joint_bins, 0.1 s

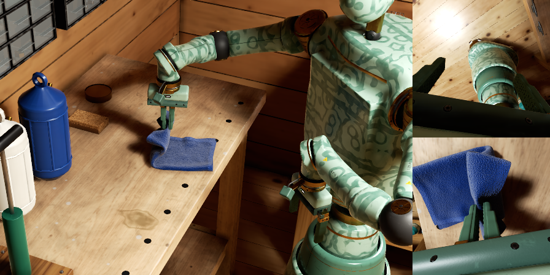R joints 61 48 -48 102 119 -136 29, 481 -296 103, 1 -1 -100, 90 -44 1, 9. L joints 83 49 -97 140 104 -104 125, 294 171 60, 0 0 -100, 0 -100 0, 110. Torso joints 352. Camera 1058 1177 1152, -35 -74 -57, -91 40 4

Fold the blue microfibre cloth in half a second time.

120 132 127 141 123 134 133 14 128 128 128 128 128 128 128 255 128
